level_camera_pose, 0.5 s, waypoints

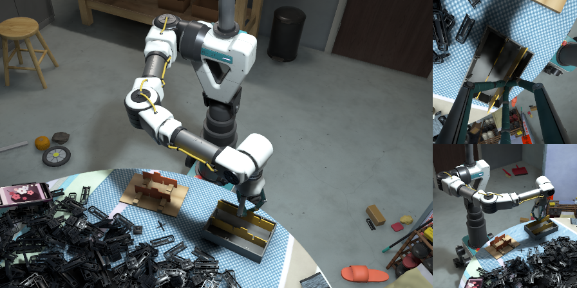R 158 1040 726, 4 100 5, 46 -7 89, 0, tips 0 -4 197, 4 4 198, -3 4 198. Base. Camera 1118, 5 71 70, 100 -7 0
R540760431504600505546493589000t500500500i500500500m500500500 B500500500

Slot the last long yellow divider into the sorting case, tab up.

R540770431504600505546493588078t500539478i453470465m547470463
